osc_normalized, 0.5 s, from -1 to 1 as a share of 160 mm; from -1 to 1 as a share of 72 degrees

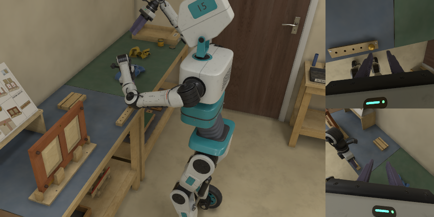R 596 -261 440, 47 48 -74, 72 -70 1, 44. L 510 -68 128, -6 -27 -96, 10 -96 26, 48. Base. Camera -330 1467 1194, 32 -77 -56, -92 -40 2

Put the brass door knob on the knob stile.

[0.000, 0.000, 0.000, 0.000, 0.000, 0.000, 0.32, 0.053, 0.066, -0.160, 0.194, -0.042, -0.007, 0.26, 0.000, 0.000, 0.000]
